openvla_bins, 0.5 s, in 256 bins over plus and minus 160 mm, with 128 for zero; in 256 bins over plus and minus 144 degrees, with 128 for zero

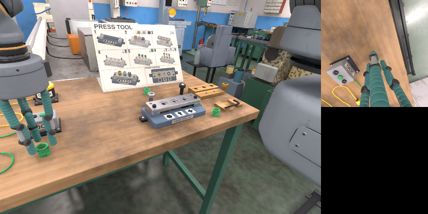R -289 83 407, -7 86 50, 75 38 -55, 35. Camera 335, 7 -86 -50

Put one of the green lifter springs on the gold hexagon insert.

128 134 132 128 128 128 69
